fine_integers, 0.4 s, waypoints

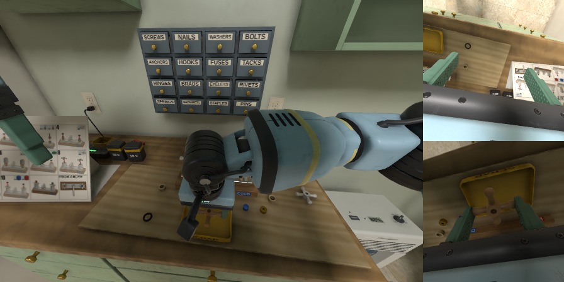R 398 44 100, 15 0 -99, -1 100 0, 67. L 321 345 323, 0 0 -100, 0 100 0, 110. Base. Head 7 32. Camera 189 11 452, 84 10 -54, 12 -99 0
39764,4410,9978,-121,29914,-5,6705,32073,34504,32270,-25,31410,-9,11000,0,0,0,1249,5669

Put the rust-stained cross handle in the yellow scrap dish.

39248,4594,5658,-136,29910,34,5923,32085,34467,32294,-25,31406,-9,11000,0,-20,0,1257,5659
